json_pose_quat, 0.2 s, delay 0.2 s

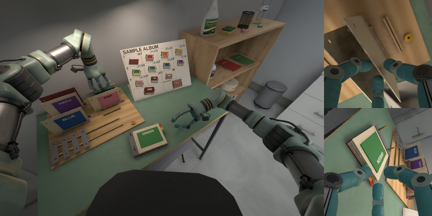R 478 -38 71, -39 86 -33, 68 51 53, 22, tips 0 -19 147, 16 9 147, -16 10 147. L 640 362 129, 4 3 -100, 79 61 4, 21, tips 0 18 147, 16 -9 146, -16 -9 147. Base. Camera 108 5 559, 68 4 -73, 5 -100 0
{"right": {"position": [0.478, -0.038, 0.071], "rotation": [0.375, -0.222, -0.784, -0.442], "gripper": 0.022, "thumb": [0.000, -0.019, 0.147], "index": [0.016, 0.009, 0.147], "middle": [-0.016, 0.010, 0.147]}, "left": {"position": [0.640, 0.362, 0.129], "rotation": [0.010, 0.441, 0.897, 0.020], "gripper": 0.021, "thumb": [0.000, 0.018, 0.147], "index": [0.016, -0.009, 0.146], "middle": [-0.016, -0.009, 0.147]}, "base": [0.000, 0.000, 0.000]}

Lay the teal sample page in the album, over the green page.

{"right": {"index": [0.017, 0.009, 0.147]}, "left": {"position": [0.640, 0.362, 0.127], "gripper": 0.006, "thumb": [0.000, 0.009, 0.147], "index": [0.010, -0.006, 0.146], "middle": [-0.009, -0.005, 0.147]}}
